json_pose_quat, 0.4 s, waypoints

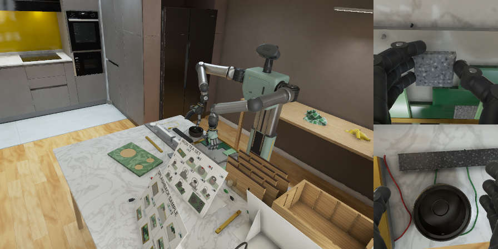R 488 -320 154, 42 -8 -91, -1 -100 9, 114, tips 0 -66 145, 23 65 147, 0 65 146, -23 65 147. L 532 -36 82, 0 1 -100, -7 -100 -1, 46, tips 0 31 144, 23 -20 144, 0 -33 147, -23 -32 147. Base. Camera 1661 1023 1080, -56 -68 -47, -79 61 7
{"right": {"position": [0.488, -0.320, 0.154], "rotation": [0.044, 0.976, 0.002, 0.213], "gripper": 0.114, "thumb": [0.000, -0.066, 0.145], "index": [0.023, 0.065, 0.147], "middle": [0.000, 0.065, 0.146], "ring": [-0.023, 0.065, 0.147]}, "left": {"position": [0.532, -0.036, 0.082], "rotation": [0.007, -0.999, 0.035, 0.002], "gripper": 0.046, "thumb": [0.000, 0.031, 0.144], "index": [0.023, -0.020, 0.144], "middle": [0.000, -0.033, 0.147], "ring": [-0.023, -0.032, 0.147]}, "base": [0.000, 0.000, 0.000]}

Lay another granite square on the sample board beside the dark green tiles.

{"right": {"position": [0.488, -0.321, 0.154], "middle": [0.000, 0.065, 0.147]}, "left": {"position": [0.509, -0.033, 0.072], "rotation": [0.011, -0.999, 0.031, 0.005], "gripper": 0.031, "thumb": [0.000, 0.013, 0.140], "middle": [0.000, -0.019, 0.144], "ring": [-0.023, -0.019, 0.144]}}
